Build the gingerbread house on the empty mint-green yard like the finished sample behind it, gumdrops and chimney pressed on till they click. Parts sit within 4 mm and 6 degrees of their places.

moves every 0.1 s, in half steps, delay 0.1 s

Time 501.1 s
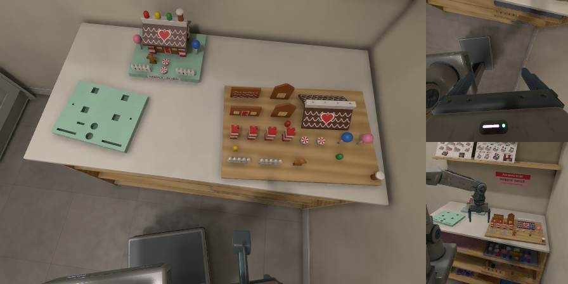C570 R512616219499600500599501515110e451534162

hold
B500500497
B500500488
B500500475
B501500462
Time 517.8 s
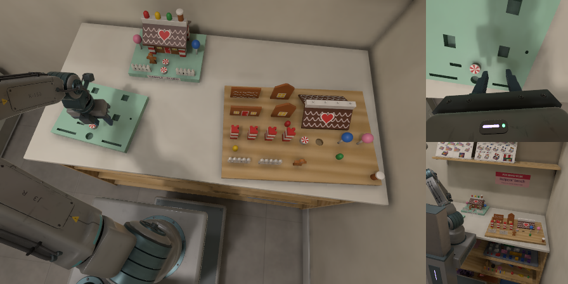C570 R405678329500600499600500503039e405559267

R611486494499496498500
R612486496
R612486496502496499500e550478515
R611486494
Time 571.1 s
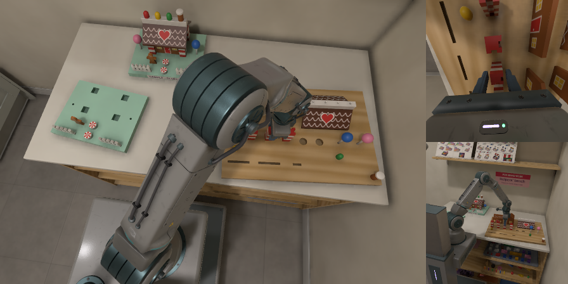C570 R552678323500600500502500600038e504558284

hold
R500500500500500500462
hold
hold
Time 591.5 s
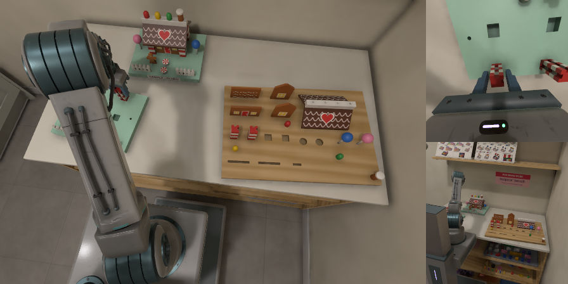C570 R412679361499600500403499524038e446565303

hold
hold
R500490500
R500480500
R500466500
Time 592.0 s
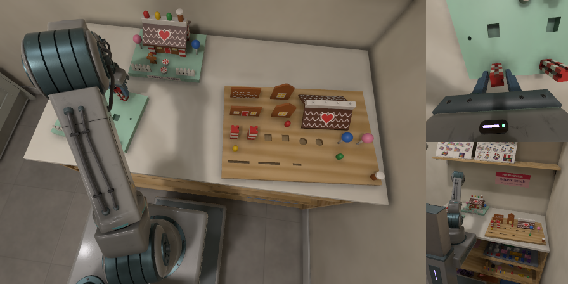C570 R412677361499600500403500524038e446565302

R503456497
R516442494500504500500
R535436488500512500500
R567450479500522500500
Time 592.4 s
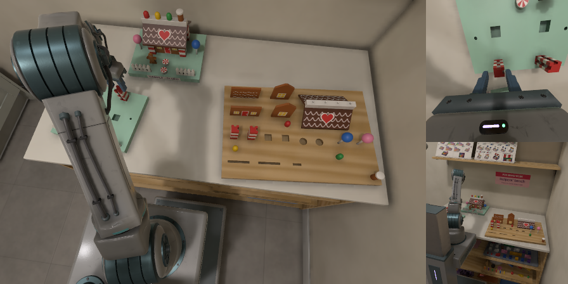C570 R414667361500600500403500526038e448560298

R593472473500528500500e534458457
R607490468500532500500
R609498467499534498500
R609502467499534498500
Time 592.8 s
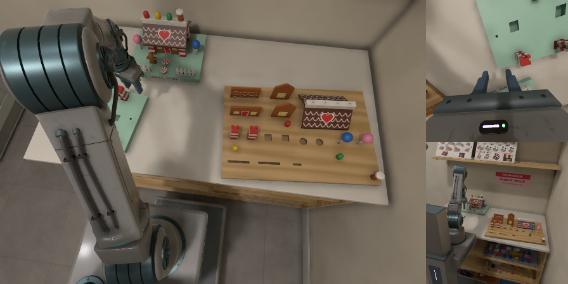C570 R434662354499600500411499546038e456551290

R609504467500534500500
R608504465500534500500
R609502467499534498500
R609502467499534498500
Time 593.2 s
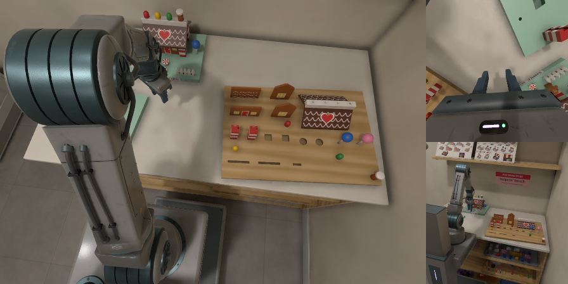C570 R457663347500600500426499567038e464546283

R609502467500534500500
R608502465500534500500
R609504467499534498500e527494485
R607504468499534498500e526496488
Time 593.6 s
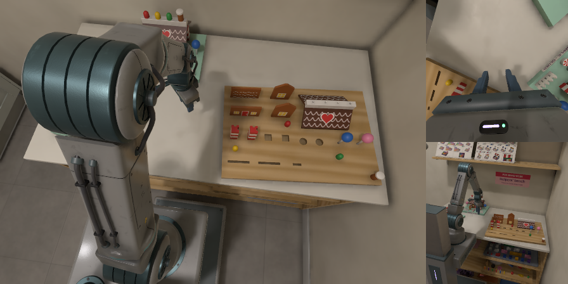C570 R480663340500600500445500584038e472544278

R606502467500534500500e531498490
R609502467500534500500
R609502467500534500500
R609504467499534498500
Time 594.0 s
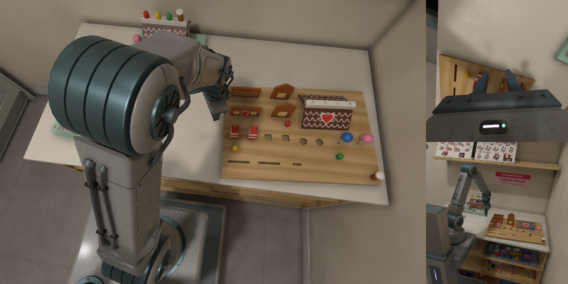C570 R503664333499600500468500595038e479543276

R608502465499532498500
R603504467500532500500
R596506470500530500500
R577512476500524500500
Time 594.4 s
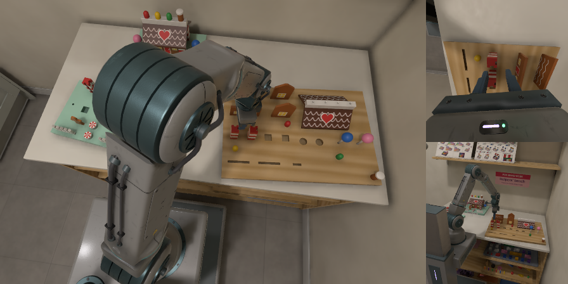C570 R526665326499600500492500600038e488545275

R555514484499516498500
R528514492499508498500
R507514499
R500510500
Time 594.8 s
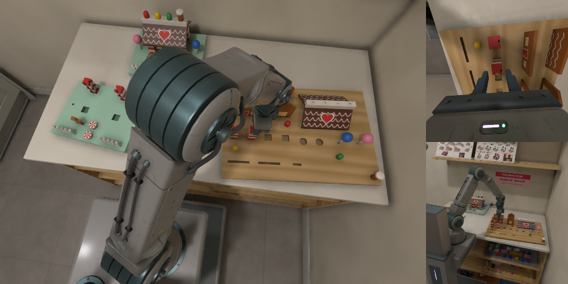C570 R536667323499600499502501600038e494548277

R500504500
hold
hold
R500512500
R502524499502500499500
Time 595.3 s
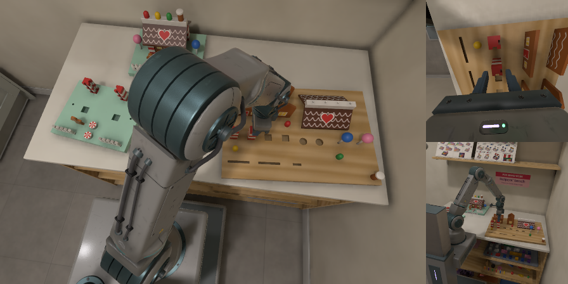C570 R535668323500600499502501600038e494549277

R502536499
R500538500
R500534500
R500526500
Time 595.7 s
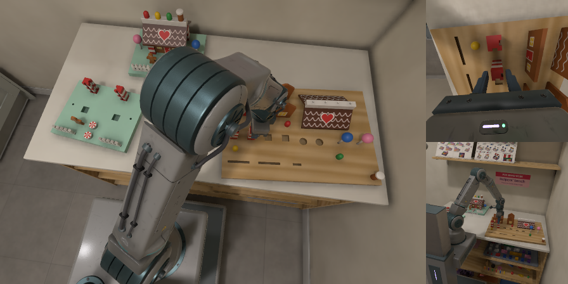C570 R536675323500600500502500600038e496551280

R500516500
hold
hold
R500500500500500500462
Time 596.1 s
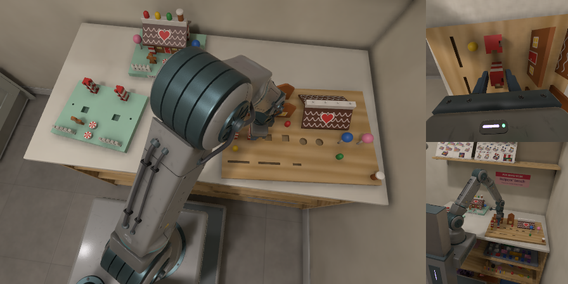C570 R536679323500600500502500600038e498553282

hold
hold
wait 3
R500492500
R500482500e487492498
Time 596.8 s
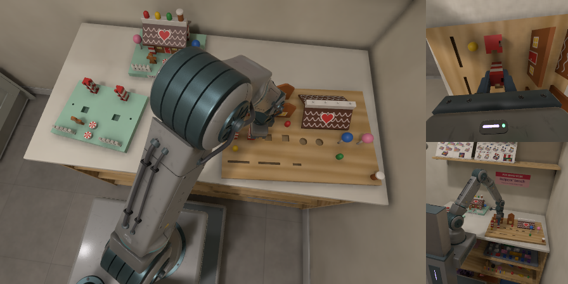C570 R536679323500600500502500600026e498553282

R499470498
R498458501
R500438500
R494422500
